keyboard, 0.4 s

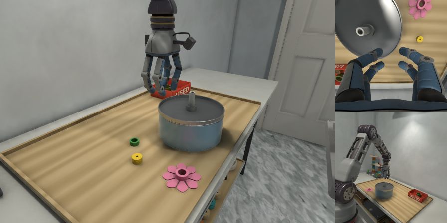R -11 184 532, 1 100 0, -57 0 -82, 35, tips 18 -26 146, 18 25 146, -18 25 147, -18 -25 147. Base. Camera 362, 1 44 90, 100 -1 0

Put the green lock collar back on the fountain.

> a73 f51 s18 x1
